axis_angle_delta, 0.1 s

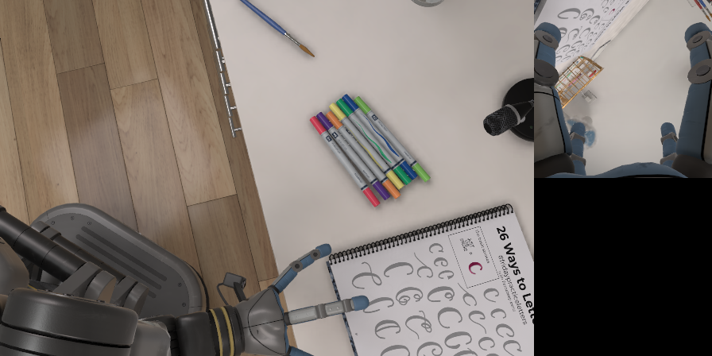R 266 -426 116, 66 -71 -25, 17 -18 97, 126, tips 0 -73 123, 72 0 123, 0 72 123, -72 0 123. Camera 205 -365 880, 20 12 -97, 51 -86 0

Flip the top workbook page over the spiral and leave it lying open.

position: 0.2 -0.3 -0.4; index: 0.0 0.0 0.0; middle: 0.0 0.0 0.0; ring: 0.0 0.0 0.0
